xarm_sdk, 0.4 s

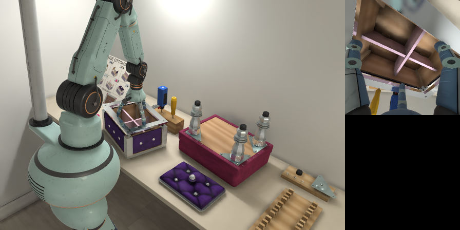R 351 105 156, 2 6 -100, 28 96 6, 142, tips 0 -94 141, 72 39 146, -71 40 147. Base. Camera -496 -825 903, 67 54 -51, 66 -75 6
arm.set_servo_cartesian([350.6, 104.8, 156.2, 176.3, 0.2, 163.5])
arm.set_gripper_position(850)
arm.move_thumb(0.0, -94.4, 140.8)
arm.move_index(72.4, 39.1, 145.8)
arm.move_middle(-70.5, 39.5, 147.2)
base.move(0.0, 0.0, 0.0)

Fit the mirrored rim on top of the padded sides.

arm.set_servo_cartesian([350.3, 105.1, 146.5, 176.3, 0.2, 163.5])
arm.move_thumb(0.0, -104.0, 134.5)
arm.move_index(93.1, 48.8, 133.1)
arm.move_middle(-92.0, 48.6, 134.2)
